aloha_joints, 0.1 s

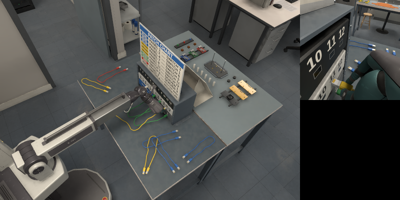R joints 9 89 230 -40 -69 114, 834 -238 134, 49 -8 -87, -24 -97 -5, 0, tips 16 38 122, 16 62 122, 7 32 70, -8 29 64, -17 31 56. Torso joints 704. Base. Camera 138 -742 1400, 44 40 -80, 67 -74 0
[0.157, 1.545, 0.230, -0.701, -1.200, 1.989, 0.00, 0.016, 0.038, 0.122, 0.016, 0.062, 0.122, 0.007, 0.032, 0.070, -0.008, 0.029, 0.064, -0.017, 0.031, 0.056, 0.704, 0.000, 0.000, 0.000]

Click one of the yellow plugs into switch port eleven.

[0.159, 1.547, 0.230, -0.700, -1.200, 1.985, 0.00, 0.017, 0.050, 0.118, 0.018, 0.049, 0.119, 0.007, 0.032, 0.070, -0.009, 0.029, 0.062, -0.016, 0.031, 0.057, 0.704, 0.000, 0.000, 0.000]
